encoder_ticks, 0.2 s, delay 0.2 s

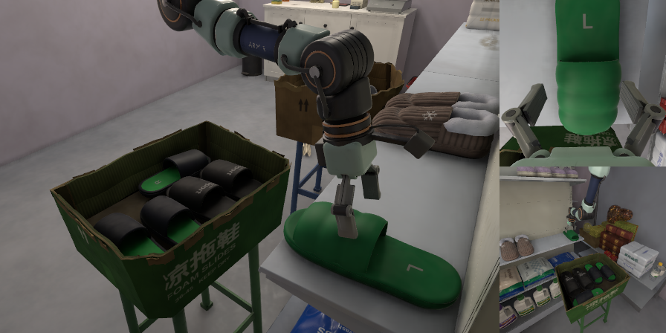R joints -38 21 66 4 -71 -13, 408 333 954, 18 22 -96, 77 -64 0, 96. Torso joints 508. Base. Camera 811 123 1306, -85 9 -52, 11 99 -2
1619,2284,2798,2089,1246,1900,96,508,0,0,2048

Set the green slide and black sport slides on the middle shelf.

1620,2100,3115,2083,1103,1913,96,508,0,0,2048
